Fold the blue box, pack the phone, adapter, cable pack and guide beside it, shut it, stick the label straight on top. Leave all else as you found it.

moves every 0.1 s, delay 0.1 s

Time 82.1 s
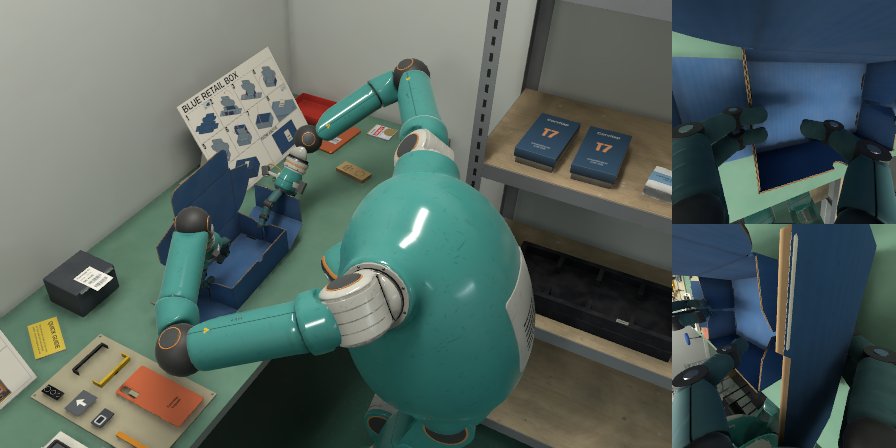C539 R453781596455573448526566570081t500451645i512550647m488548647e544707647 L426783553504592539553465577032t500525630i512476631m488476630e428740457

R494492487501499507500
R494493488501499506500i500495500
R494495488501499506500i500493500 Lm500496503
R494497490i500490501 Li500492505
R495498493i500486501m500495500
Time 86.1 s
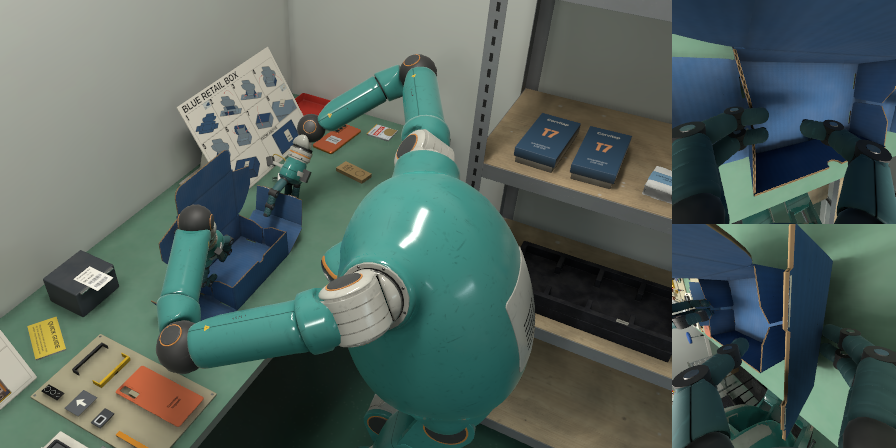C539 R457779604459574446529566569081t500451645i512550646m488549647e548704647 L427783555504592539553465577031t500525630i512477630m488477630e428740459

R494485488502500503500 Lm500496502
R493485485502500504500i500498501
R492487484502500504500m500498500
R491489483502500504500i500497501 Li500486506
R491492483502500504500i500496501m500497500
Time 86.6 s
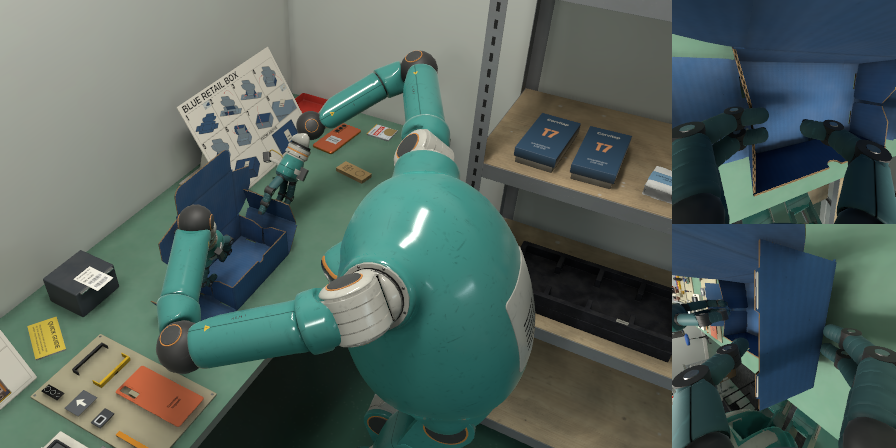C539 R454772597454573449525566571082t500451645i512551646m488549647e548702647 L427783555504592539553465577031t500525630i512477631m488477630e428740459

R491495483502500504500 Lm500496503
R491497485502500504500i500495500m500497500e490499500
R492499487501500503500e491500500
R494500491501500502500 Li500486506m500495502
Ri500496500
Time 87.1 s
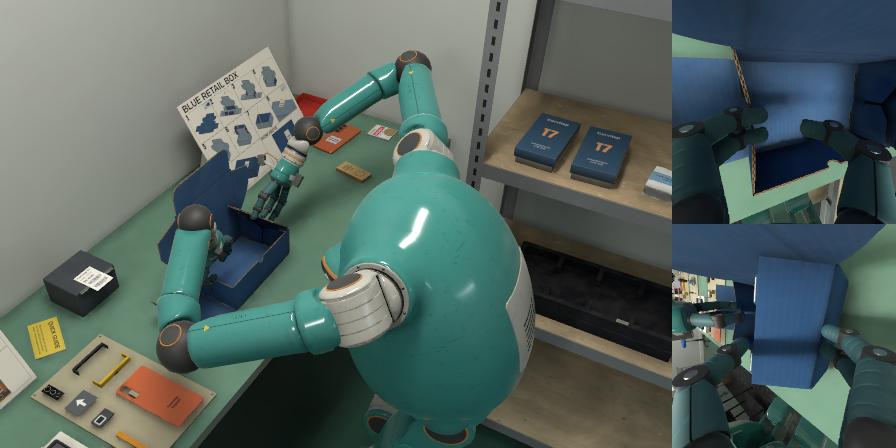C539 R450769589449572452521564574080t500451645i512549647m488548646e544702647 L427783555504592539553465577031t500525630i512477631m488477631e428740459

hold
hold
R504496508499499499500i500495500m500496501
R511492519498499498500i500494500
R516490528500501496500i500498500m500498500 Lm500496502
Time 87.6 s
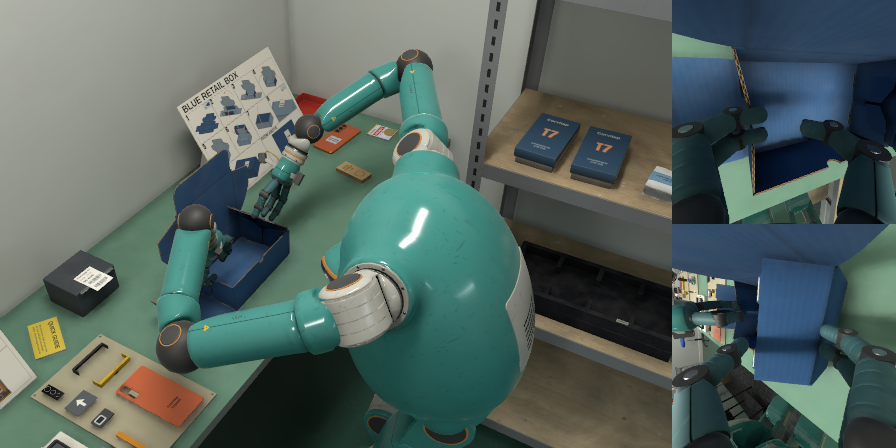C539 R452767591450572452521564574078t500451645i512546646m488547647e545701647 L427783555504592539553465577032t500525630i512476631m488476631e428740459

R517490531502501494500t500503500i500496497m500496498
R513494530504501494500t500509494i500488486m500488487
R509501526504501495500t500511489i500487484m500487484
R508504525504502496500t500511488i500489488m500489487 Li500487506
R508504525505502496500t500511489i500498495m500498494
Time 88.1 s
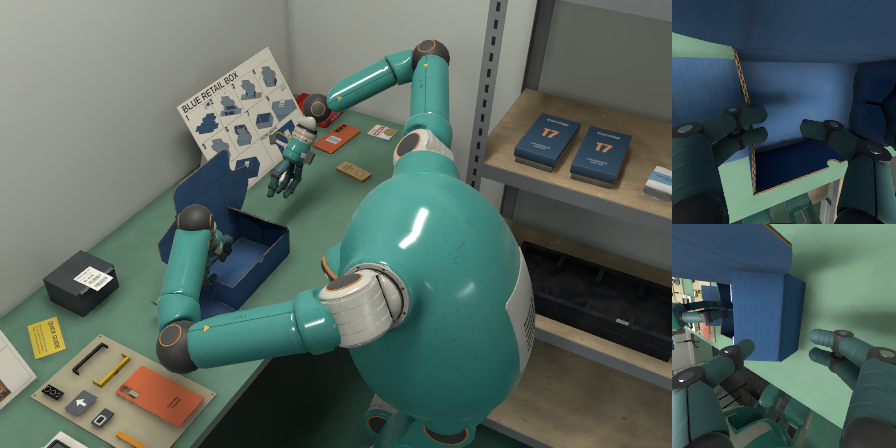C539 R459765607456578457528558577054t500461638i512532633m488533634e554694645 L427783555504592539553465577032t500525630i512476631m488476631e428740459

R509505525504501496500t500508494i500502500m500502500
R510508524503500497500t500505502i500497498m500497498 Li500488506
R510512523503500498500t500493505i500498499m500498499
R509515520502501499500t500497500m500497499
R506521513500500500500t500503496i500496499m500497499
